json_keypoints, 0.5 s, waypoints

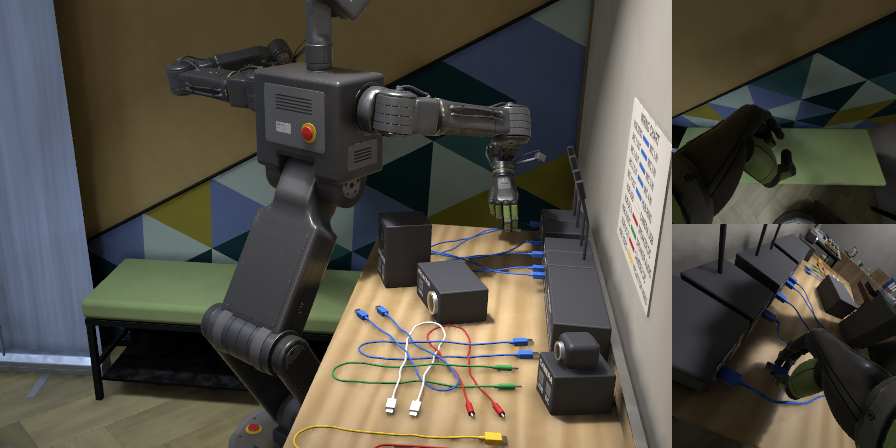R 469 -294 43, 2 -11 -99, -86 -50 3, 9, tips 15 34 124, 24 58 125, 7 58 125, -10 42 56, -22 42 51. L 419 393 292, 29 -47 -83, -60 -77 22, 9, tips 18 -30 107, 18 -64 108, 7 -44 74, -10 -40 66, -21 -39 60. Base. Camera -1336 -1273 794, 70 63 -35, 67 -74 0
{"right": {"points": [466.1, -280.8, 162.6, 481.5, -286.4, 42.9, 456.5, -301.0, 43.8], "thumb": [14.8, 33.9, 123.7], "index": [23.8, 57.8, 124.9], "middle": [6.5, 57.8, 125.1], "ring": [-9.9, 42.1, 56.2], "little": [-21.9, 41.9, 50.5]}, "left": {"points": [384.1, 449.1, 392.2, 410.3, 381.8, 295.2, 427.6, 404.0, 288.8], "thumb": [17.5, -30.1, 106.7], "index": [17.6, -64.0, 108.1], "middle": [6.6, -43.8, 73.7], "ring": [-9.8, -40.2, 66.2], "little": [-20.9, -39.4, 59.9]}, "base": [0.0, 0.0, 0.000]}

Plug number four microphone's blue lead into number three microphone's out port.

{"right": {"points": [487.6, -318.5, 167.9, 498.6, -327.1, 48.2, 480.9, -336.5, 49.0], "thumb": [22.4, 82.7, 90.8], "index": [18.2, 31.0, 110.8], "middle": [4.4, 31.2, 109.0], "ring": [-10.4, 41.5, 56.9], "little": [-21.2, 41.1, 50.8]}, "left": {"points": [384.5, 449.1, 392.0, 410.5, 381.7, 295.1, 428.0, 404.0, 288.6], "thumb": [17.3, -29.7, 106.7], "index": [17.3, -64.0, 108.1], "middle": [6.6, -43.6, 73.4], "ring": [-9.9, -40.4, 65.9], "little": [-20.7, -39.4, 60.0]}, "base": [0.0, 0.1, 0.000]}
